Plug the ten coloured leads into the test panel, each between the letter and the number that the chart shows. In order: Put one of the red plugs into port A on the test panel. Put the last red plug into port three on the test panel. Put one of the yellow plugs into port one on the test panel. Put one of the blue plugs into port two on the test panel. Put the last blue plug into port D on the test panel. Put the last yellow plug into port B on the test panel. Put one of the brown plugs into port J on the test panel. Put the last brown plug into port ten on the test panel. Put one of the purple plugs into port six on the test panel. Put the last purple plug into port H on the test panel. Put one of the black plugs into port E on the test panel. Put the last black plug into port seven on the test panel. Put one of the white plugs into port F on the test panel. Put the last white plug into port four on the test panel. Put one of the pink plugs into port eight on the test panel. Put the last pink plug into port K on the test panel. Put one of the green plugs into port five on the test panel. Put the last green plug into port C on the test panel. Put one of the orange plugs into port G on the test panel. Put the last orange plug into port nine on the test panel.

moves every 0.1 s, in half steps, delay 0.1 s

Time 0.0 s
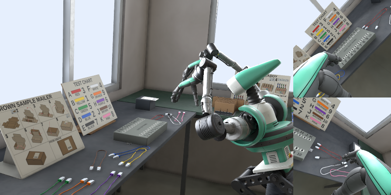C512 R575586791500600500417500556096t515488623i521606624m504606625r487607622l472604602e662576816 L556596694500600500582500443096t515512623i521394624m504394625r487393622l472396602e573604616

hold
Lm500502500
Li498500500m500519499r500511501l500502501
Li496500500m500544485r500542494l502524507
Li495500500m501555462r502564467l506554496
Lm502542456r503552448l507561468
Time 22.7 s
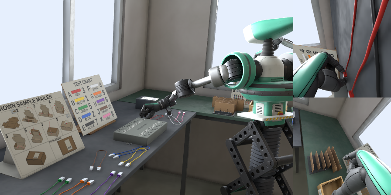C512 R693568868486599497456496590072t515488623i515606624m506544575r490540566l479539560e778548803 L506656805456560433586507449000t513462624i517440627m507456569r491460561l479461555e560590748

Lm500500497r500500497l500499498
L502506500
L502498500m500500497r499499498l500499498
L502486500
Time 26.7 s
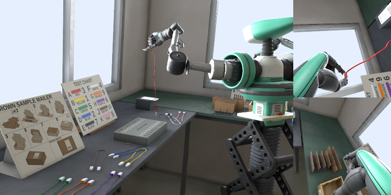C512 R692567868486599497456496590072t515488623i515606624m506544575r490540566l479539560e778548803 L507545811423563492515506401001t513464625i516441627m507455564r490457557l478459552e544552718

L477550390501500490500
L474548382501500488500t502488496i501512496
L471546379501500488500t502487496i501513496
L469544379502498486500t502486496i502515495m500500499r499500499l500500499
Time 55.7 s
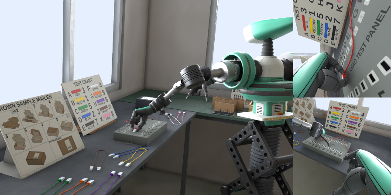C512 R582608770487587452403499525072t515488623i515606624m506544575r490540566l479539560e684596825 L495643719473576440594506465001t513465625i516442625m507456572r490460564l479461558e559562672

Lt503489497i501509497m500500497r500500497
Lt503493498i501506498m500500497l500500498
Lm500500497r500500497l500500498
Lm500500497r500499498l500500498
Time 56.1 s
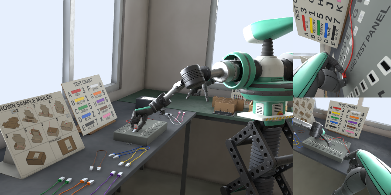C512 R582608770487587452403499525072t515488623i515606624m506544575r490540566l479539560e684596825 L495644719473576440594506465001t513465624i516441625m507456569r490460561l479460555e559562672

Lm500500497l500499498
L500498500
L500490500r499499499
L500480500
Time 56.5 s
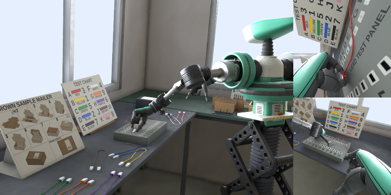C512 R582608770487587452403499525072t515488623i515606624m506544575r490540566l479539560e684596825 L495643719473576440594506465001t513465624i516441625m507456565r490459559l479460553e559562672

L500474500
L500476500
L500486500
hold
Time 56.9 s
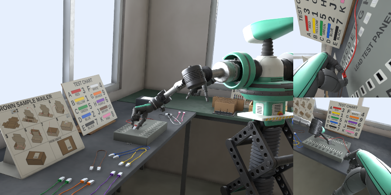C512 R582608770487587452403499525072t515488623i515606624m506544575r490540566l479539560e684596825 L495639719473576441594506465001t514465624i516441625m507456565r490459558l479459553e560562670

hold
L500478500
L500454498502500498500
L493434493519500492500
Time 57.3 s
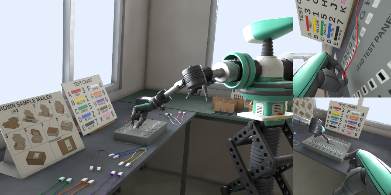C512 R582608770487587452403499525072t515488623i515606624m506544575r490540566l479539560e684596825 L495637719473576440594506465001t514465624i516441625m507456565r490459558l479459553e561562669

L483428488536500484500
L474442481553500478500t500492498i501507498r500499500e566518442
L470464480563500476500t500493498e562528455
L468488478568500474500
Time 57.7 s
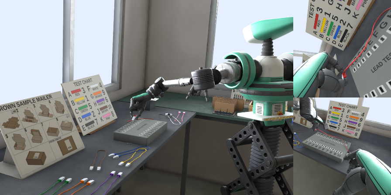C512 R582608770487587452403499525072t515488623i515606624m506544575r490540566l479539560e684596825 L493626718479586454594505466001t514465624i516441625m507456565r490459558l479459553e571563660

L468502478568500474500t502491497i502509497m500499499r500500499l500499499
L466506478568500474500t502490497i502510497r500499498
L466506480570500474500t502488496i501512496m500499498e514536498
L466510478570500474500t502487496i501513496e505552509
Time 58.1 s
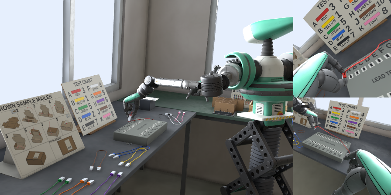C512 R582608770487587452403499525072t515488623i515606624m506544575r490540566l479539560e684596825 L487624715498600503595503469001t513464624i517441625m507455564r490458557l478459552e579568655

L466516480567500476500t503486495i502514495l500500499e495566522
L470530482561500477500
L475540487551500482500r500500499
L487546494531500490500
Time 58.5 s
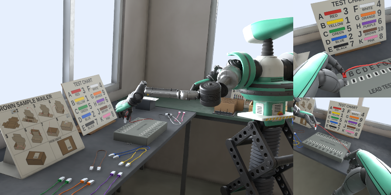C512 R582608770487587452403499525072t515488623i515606624m506544575r490540566l479539560e684596825 L481627712514587547595501470001t513464624i516442625m507455563r490457556l478458551e578580658

L496542500
L502526500
Lt503488497i502512496
Lt502493498i501508497
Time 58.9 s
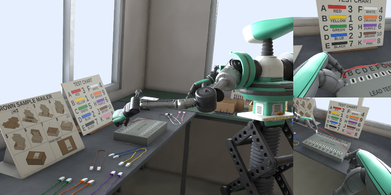C512 R582608770487587452403499525072t515488623i515606624m506544575r490540566l479539560e684596825 L479635711518579559595500470001t513464624i516442625m507455563r490457556l478458551e575586663

L500500500t502494499i500506498r500500501l501500501
L500502500m500501501
L502506502500498496500i501506498
L503510504501494494500m499501502r500501501l500500501
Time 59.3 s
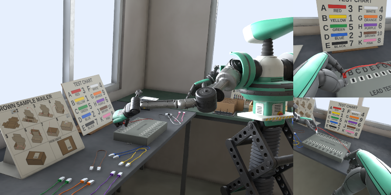C512 R582608770487587452403499525072t515488623i515606624m506544575r490540566l479539560e684596825 L479635711518579559595501470002t513465625i516442625m507455563r490457557l478459551e576586663

L503514504501494494500
L504514502500496496500
hold
L500502500500498500500
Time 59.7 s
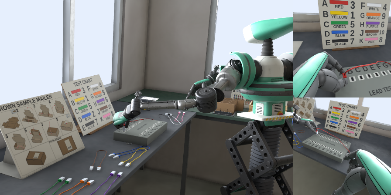C512 R582608770487587452403499525072t515488623i515606624m506544575r490540566l479539560e684596825 L480638712519578560596497473002t513465625i516441625m506456565r490458558l478459552e576586663

L500500500
hold
L500500500500502500500
L500502502498506498500
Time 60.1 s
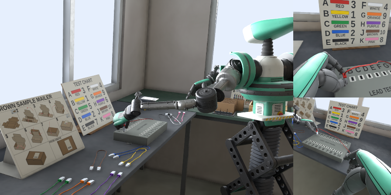C512 R582608770487587452403499525072t515488623i515606624m506544575r490540566l479539560e684596825 L480638712518578560597497474002t513465625i516441625m506456565r490458558l478459552e576586663

L498506502498510498500
L498508502498510500500
L500508500
L502512500
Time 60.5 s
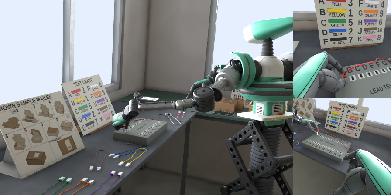C512 R582608770487587452403499525072t515488623i515606624m506544575r490540566l479539560e684596825 L480639712522578558595496469002t514465625i516441625m506456565r490458558l478459552e573586665

L502514500t501492497i501507498
L500512500t501490497i501508498m500499499r500499500
Lt500489497i501510497r500499499l501500499
Lt500489496i502512496m500499498
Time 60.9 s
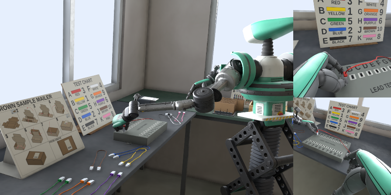C512 R582608770487587452403499525072t515488623i515606624m506544575r490540566l479539560e684596825 L480641712522578558595496468001t515464624i516441625m506455565r490458558l478459552e573587666

Lt500488496i502513495l500500499
Lt500486495i502514495r499500499
hold
Lt500479492i503520492
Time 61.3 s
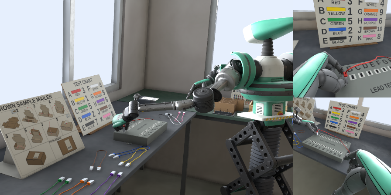C512 R582608770487587452403499525072t515488623i515606624m506544575r490540566l479539560e684596825 L480641712522578558595496468001t515464624i516442625m506455563r490457556l478459551e573587666

Lt503469485i506530484m500500501
Lt503466484i507532483
Lm501500500
L500504496i506532482m500500499
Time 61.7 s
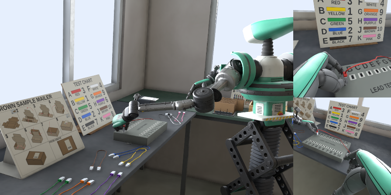C512 R582608770487587452403499525072t515488623i515606624m506544575r490540566l479539560e684596825 L480641712522578558595496468000t514464624i516442625m506455564r489457556l478459551e573587666

L501508494
L501514494
L500516496
L500520496
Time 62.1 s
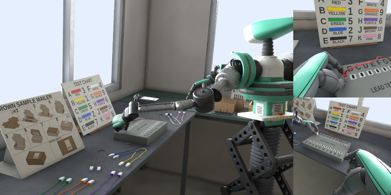C512 R582608770487587452403499525072t515488623i515606624m506544575r490540566l479539560e684596825 L480641712522578558595496469000t514464624i517443625m506455563r489457556l478459551e573587666

L500524498
L500526498
L500528498
L500522498
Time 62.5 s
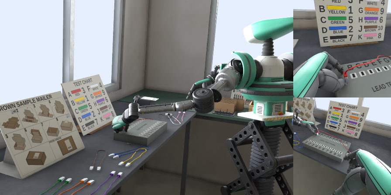C512 R582608770486587452403498525072t515488623i515606624m506544575r490540566l479539560e684596825 L480643712522578558595497469000t515464624i517443625m506455563r489457556l478459551e573588667

L502522498t504466483i505531483
hold
hold
L500510498t502478491i503520491
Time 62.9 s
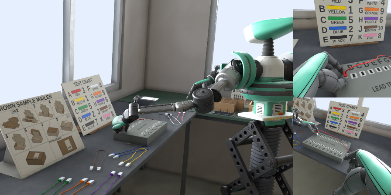C512 R583608770486587452403498525072t515488623i515606624m506544575r490540566l479539560e684596825 L480643712522578559595497468000t516464624i517443625m506455563r489457556l478459551e572588667

L500502498t500496499i501504499
L500500500t500501500i501499500
Lt500501500i501499500
Lt500501500i500498500
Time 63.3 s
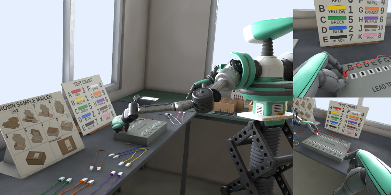C512 R582608770487587452403499525072t515488623i515606624m506544575r490540566l479539560e684596825 L479643712523578558595496468003t515466625i517441625m506455563r489457556l478459551e573588666

L500498498t500502500i499498500
L499484494t500504500i500496500
L496464487
L494440481t500503500i500498500m500500502r500501502l500500501
